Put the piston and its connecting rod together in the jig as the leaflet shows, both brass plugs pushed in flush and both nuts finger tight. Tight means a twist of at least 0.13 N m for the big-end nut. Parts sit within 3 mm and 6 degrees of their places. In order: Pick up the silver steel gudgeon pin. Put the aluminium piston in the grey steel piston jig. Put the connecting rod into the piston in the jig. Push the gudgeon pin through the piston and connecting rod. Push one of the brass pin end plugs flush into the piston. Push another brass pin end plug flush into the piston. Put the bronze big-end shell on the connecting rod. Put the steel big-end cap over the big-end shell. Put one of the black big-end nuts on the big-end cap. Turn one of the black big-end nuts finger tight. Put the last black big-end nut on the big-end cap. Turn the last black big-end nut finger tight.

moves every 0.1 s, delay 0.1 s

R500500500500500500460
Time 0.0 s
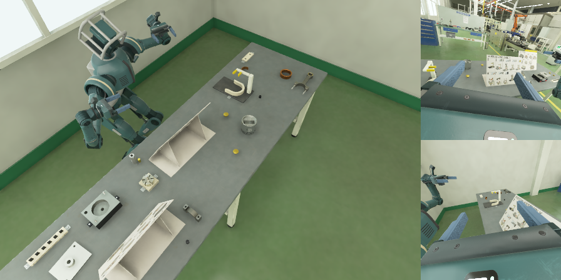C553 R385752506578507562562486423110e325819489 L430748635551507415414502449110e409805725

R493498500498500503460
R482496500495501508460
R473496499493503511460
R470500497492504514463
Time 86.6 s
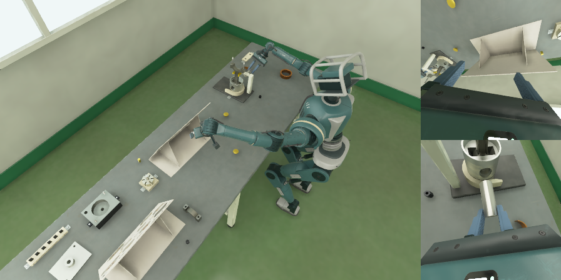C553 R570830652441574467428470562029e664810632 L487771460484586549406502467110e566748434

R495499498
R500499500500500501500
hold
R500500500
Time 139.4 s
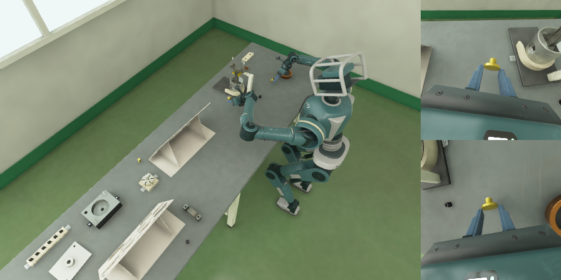C553 R615841637457590493546529584033e712807634 L531826575450566556581513556033e546777470

R479498500505484507500 L498499515500517507500e500499499
R479498500506484508500 L497499514499517507500e500500500
R479498500506484508500 L498500515499517507500e500499501
R479498500506485508500 L499500515500517506500e501496504
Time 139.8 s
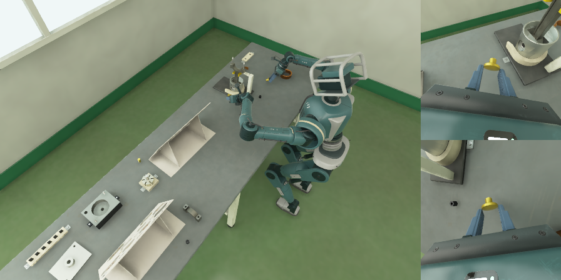C553 R605840637449585488518524595033e704812635 L530826582461562568592524531033e546776471

R479497500507484508500 L499501515500517507500
R479497501507484508500 L499501514499517507500
R479497502507485508500 L499502514499517507500
R479498501507486508500 L499503514499517507500
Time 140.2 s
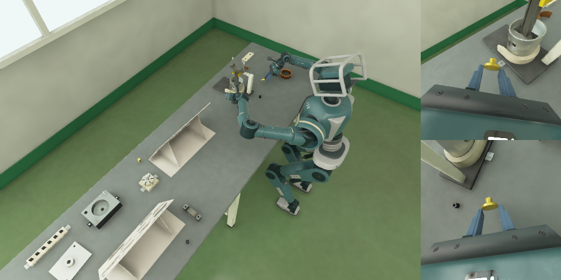C553 R596839638443581484493515599033e698815635 L530827589474560576594533507033e546774474

R479498501508485508500 L498503514500517507500
R479497501508485508500 L497502514500517507500
R479497502508486509500 L497504513499517508500
R479497502508486509500 L498506513499517508500
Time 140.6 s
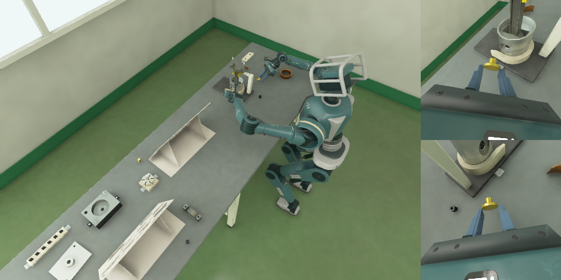C553 R587838638438576480470502595033e691817634 L529829595488559580589542483033e546776479

R479497502508486509500 L498507513499518508500
R479497502509486509500 L498506513499518507500
R479497503509486509500 L499507512499517507500
R479497503509486509500 L500507511500516507500
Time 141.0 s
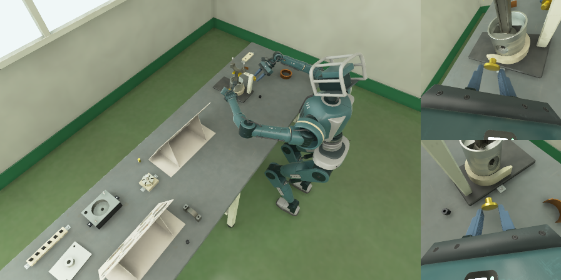C553 R578837639434571476452485586033e683819633 L529832600503560580578549461033e546790484

R479496502509487509500 L499507510500514507500
R479496502510487510500 L499505506500509504500
R479497503510487510500
R479497503510487510500
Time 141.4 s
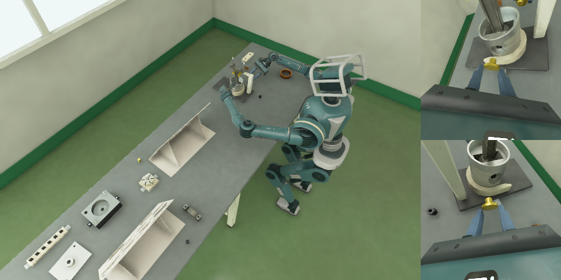C553 R569836641430565471439466572033e675819632 L529834604512560579566554448033e547795489

R480497503510488509500
R481496503510489509500
R484497503508490508500
R490498501505494505500
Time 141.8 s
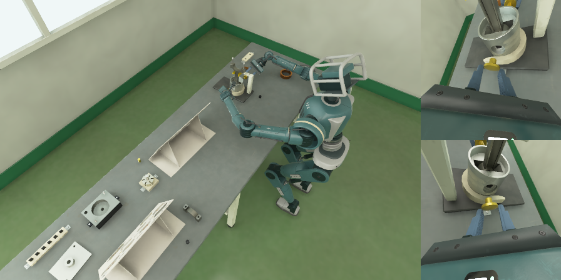C553 R560835642427560468433449554033e666818630 L529834604512560579566554448033e547795489

hold
hold
hold
R495505499 L503503504500501500500
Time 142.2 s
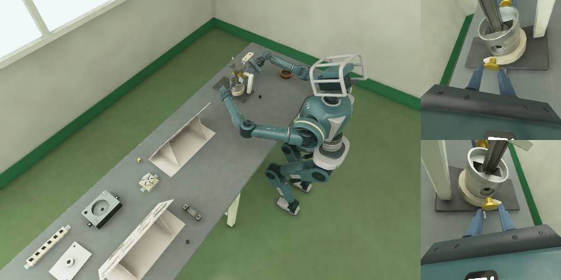C553 R559834642427559467433445550033e666818630 L529834604512560579566554449033e547795489

R490508497501500499500 L506507508499501500500
R492506497 L507509509499501500500
L505507507499501500500
R500500500500501500500 L503503504
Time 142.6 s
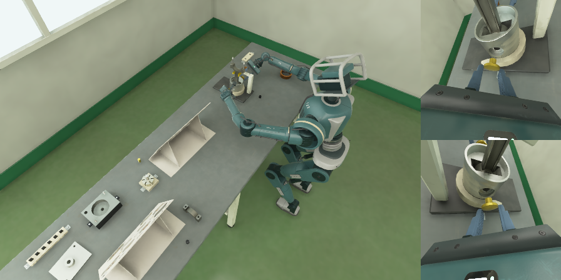C553 R556837642427561468432446550033e663818629 L531837606513561578566554447033e548796492

R500500500
L500500500
hold
R500500499 L501500501
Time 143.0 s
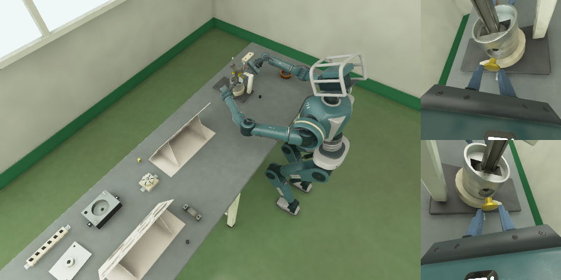C553 R556837642427561468433446550033e663818629 L532838607514561578565554446033e549796493

R497500494 L504501505
R494501489499500500500 L507502510
R494501489 L508502510
R495500492 L506501508
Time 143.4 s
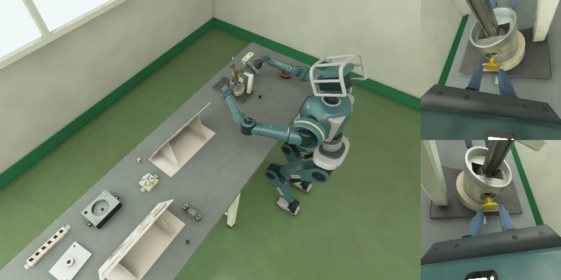C553 R554837638427560468433446551033e662819628 L534838610514561578565553446033e550796496

R496499494 L504499506501501500500
R496500495 L504499505
R496500495 L504500504
R496500494 L504500505
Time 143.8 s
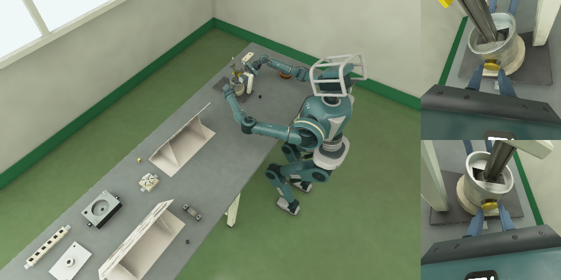C553 R552837636427560468433446551033e661819628 L536838613514561578565554446033e550797497

R496499494 L504500506
R497500495 L504501506
L503501503
R498500497
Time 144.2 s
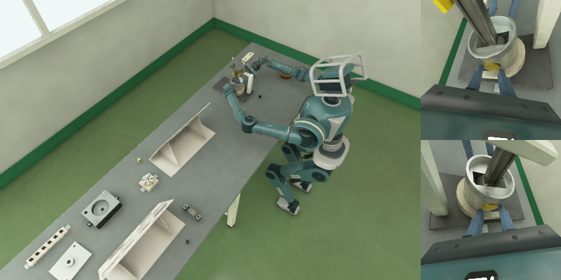C553 R551837635427560468433446551033e660819627 L537838614514561578565554446033e551796499

hold
hold
hold
R500500500500499500510 L500501500499500500510
hold
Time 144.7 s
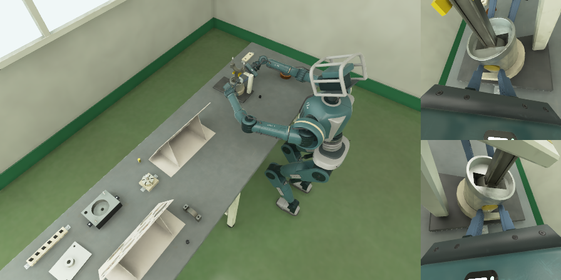C553 R551837634427560468433446551034e660819627 L538838614515560578565554446033e551796499

L500501501
hold
R500502502 L499502499
R505501508 L494502493
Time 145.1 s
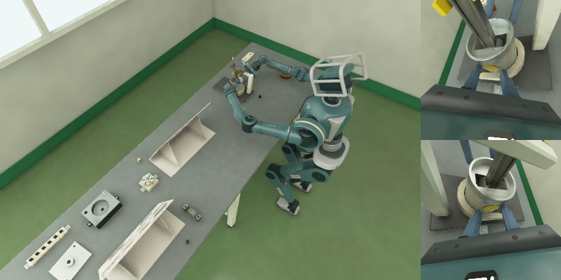C553 R551837634427560467432446550043e660819627 L538838614514561578565554446042e551796499

R509501513 L490502488
R507501511 L491501490
hold
hold
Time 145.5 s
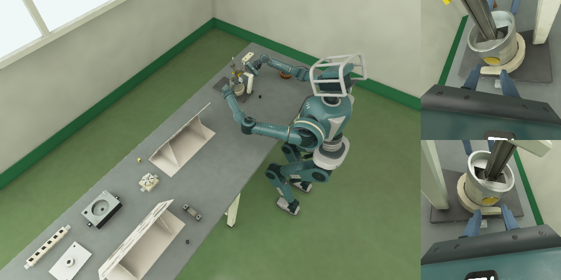C553 R553837638427560467432446550043e662819628 L535838611514561578565554446043e550797496

R500500500500500500460 L500500500500500500460
R500500500500500500460 L500500500500500500460
R500500500500500500463 L500500500500500500462
hold
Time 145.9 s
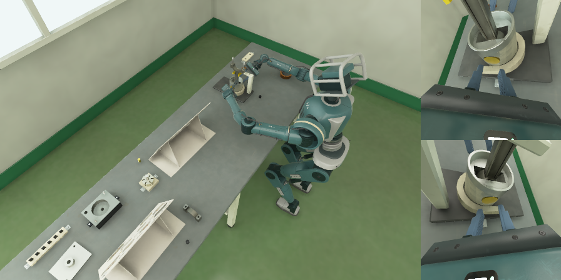C553 R553837638427560467432446550024e662819628 L535838611515561578565554446024e550797496

hold
hold
hold
hold
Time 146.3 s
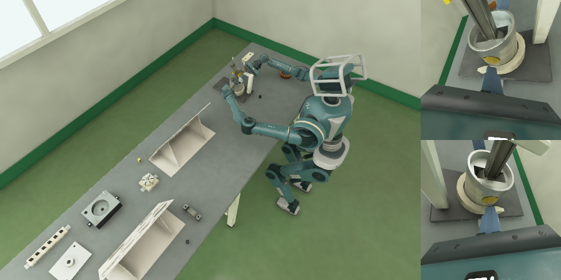C553 R553837638427560467432446550000e662819628 L535838611515561578565554446000e550797496

R500500499 L501500500
R497500496 L503500503
R495501494 L504500506
R495500494 L505500507
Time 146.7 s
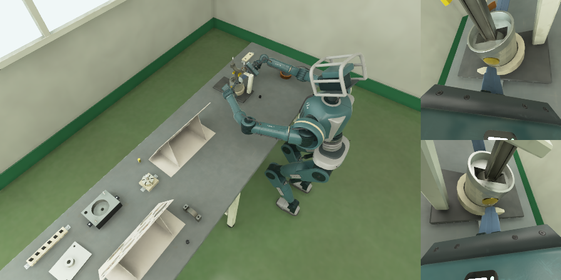C553 R552837636427560467432446550000e661819628 L536838612515561578565554446000e550797497

R496500496 L503500505
R497500496 L503500505
R497500495 L503500505
R496500494 L504500504
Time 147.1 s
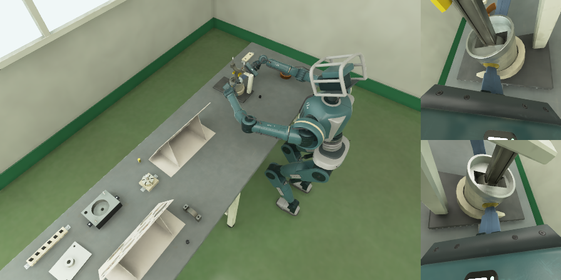C553 R551837635427561468433446550000e660819627 L537838614514561578565554446000e551797499

R496500494 L506499505
R497500492 L507499505
R498500492 L508499504e501496501
R498500492499499501500
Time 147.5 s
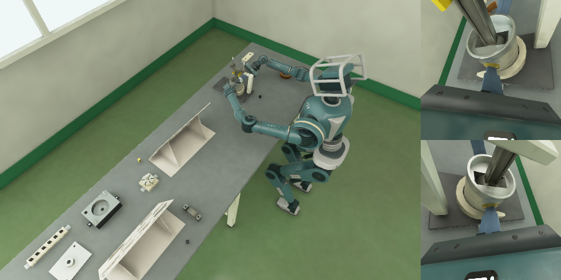C553 R551837635427561468433446551000e660819627 L537838614513562578565554446000e551796499

hold
L507501505501501499500
L507500505
hold
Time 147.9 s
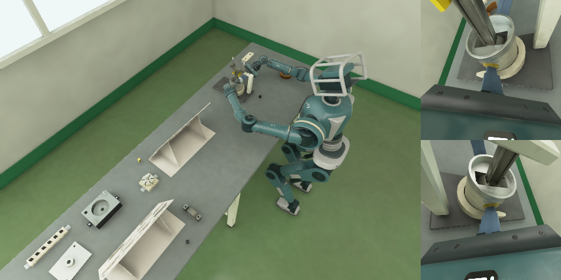C553 R551837635427561468433446551000e661819627 L537839614513561578565554447000e551795499

R497499495 L505499504
R501498502 L501499499
R506496511499499501540 L495497492501501499540
R514490522500500500540 L488492485500500500540
R517485525499501499540 L485488481500500500540
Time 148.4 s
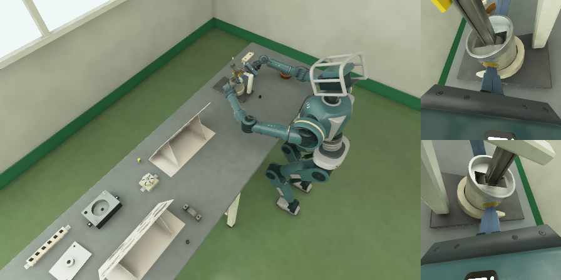C553 R552837636427560467433446550000e661819628 L536838613514561578565554446004e550796497

R514487520497505496540 L486486483500501500533
R510495514495509491540 L489489486
R506501510494512489540 L494494493500500500500
R505503509494513489540
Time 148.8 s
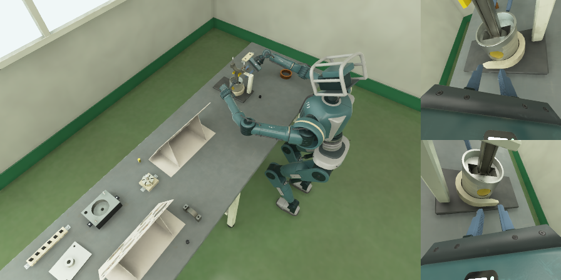C553 R559832645429565471434454559041e664814631 L530833605514561578565554446044e548793491

R504504508494513489540
R504503508494514490534
R504503507495515490500
R504503507495515490500
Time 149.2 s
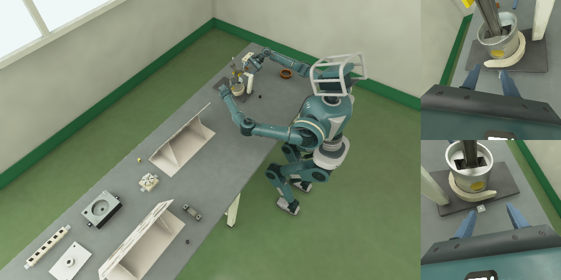C553 R560833648434572477440468574072e664812631 L530833605514561578565554446046e548793491

R504503507495515491500
R504503507496515492500
R504503508496516493500
R504502508496517493500
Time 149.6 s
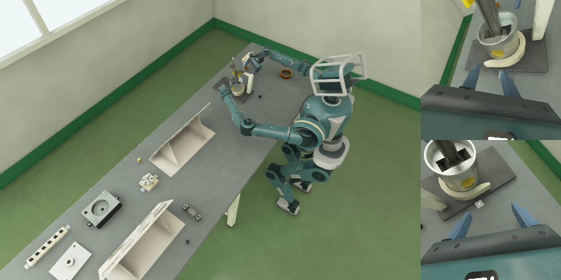C553 R562835652440579487457482589088e663809632 L530833605514561578565554446046e548793491

R504503508497517493500
R504503508497517494500
R504502508497517495500e497501499
R504502508497517495500
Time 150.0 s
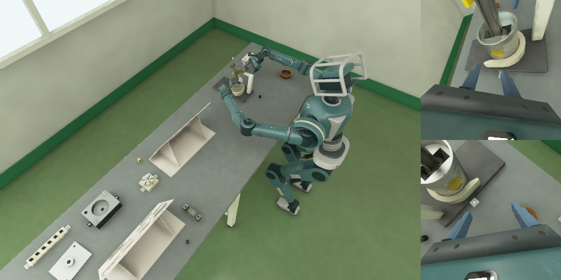C553 R564836655446584497480490598088e663808632 L530833605514561578565554446046e548794491

R504503507497517495500
R504502507498518496500
R504502507498518497500
R504502508498518497500 L500500499
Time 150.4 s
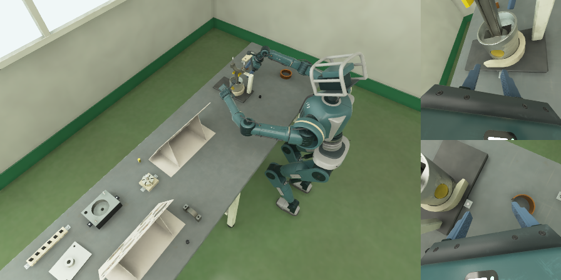C553 R566837658452587507505495600088e662808632 L530833605514561578565554446046e548794491

R504502508499518498500
R504502508499518499500
R505502508499518499500
R504502508499518499500
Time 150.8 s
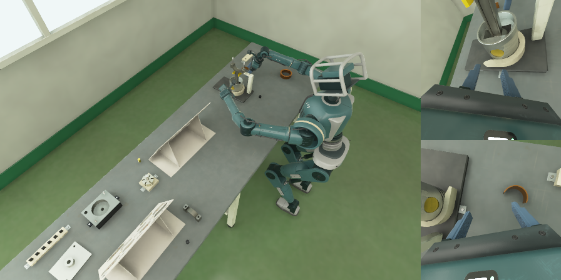C553 R568838662457589517531497595088e662807632 L530833605514561578565554446046e548794491

R503501507500518500500
R504502507500519501500
R504502507501519502500
R504502508501518502500
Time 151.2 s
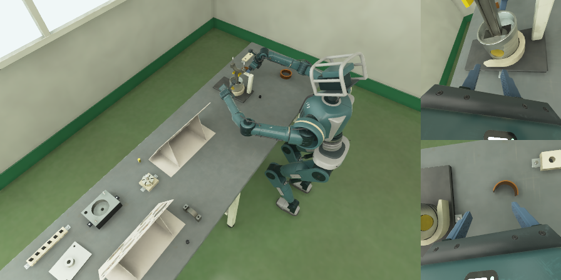C553 R570838665463588528556497583088e661808632 L530833605514561578565554446046e548794491

R504501508501518502500
R504501507501518503500
R503501506501516503500
R503501506501514503500
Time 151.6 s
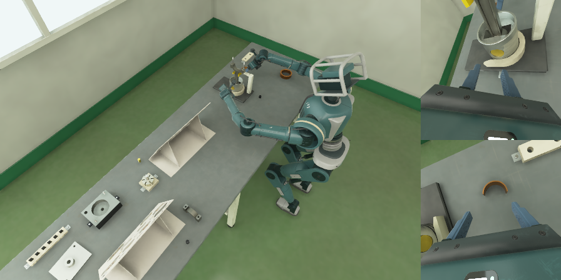C553 R571839668468586539576499565088e660809631 L530833605514561578565554446046e548794491

hold
R501501501500503501500
R500500500
hold
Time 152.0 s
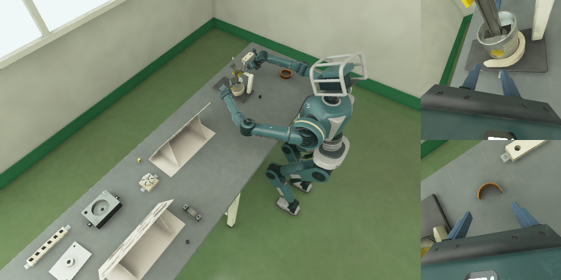C553 R572839669470586542582500557088e660809631 L530833605514561578565554446046e548794491

R499500502500499500500
R494504508
R490508515500498500500
R487510519500498500500
